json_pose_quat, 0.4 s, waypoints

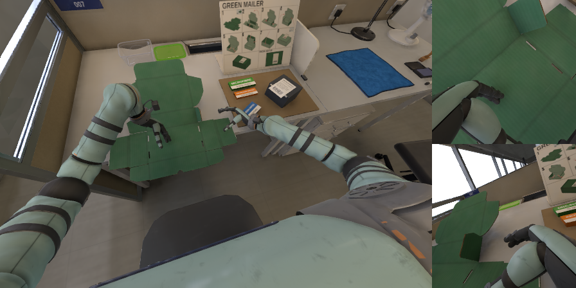R 493 -175 50, 8 92 -39, 100 -8 0, 81, tips 13 -10 103, 18 89 104, 4 90 106. L 444 74 50, -76 -18 -62, -64 18 74, 81, tips 13 10 103, 18 -89 104, 4 -88 105. Base. Head -16 53. Camera 152 -22 551, 42 -17 -89, -28 -96 5
{"right": {"position": [0.493, -0.175, 0.050], "rotation": [0.374, -0.613, -0.564, -0.408], "gripper": 0.081, "thumb": [0.013, -0.010, 0.103], "index": [0.018, 0.089, 0.104], "middle": [0.004, 0.090, 0.106]}, "left": {"position": [0.444, 0.074, 0.050], "rotation": [0.381, 0.604, -0.667, -0.211], "gripper": 0.081, "thumb": [0.013, 0.010, 0.103], "index": [0.018, -0.089, 0.104], "middle": [0.004, -0.088, 0.105]}, "base": [0.000, 0.000, 0.000], "head": [-0.284, 0.932]}

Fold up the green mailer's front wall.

{"right": {"position": [0.359, -0.156, 0.049], "rotation": [0.397, -0.596, -0.564, -0.411], "thumb": [0.012, -0.011, 0.103]}, "left": {"position": [0.443, 0.074, 0.042], "rotation": [0.380, 0.605, -0.667, -0.211], "thumb": [0.013, 0.011, 0.103], "middle": [0.003, -0.091, 0.105]}}
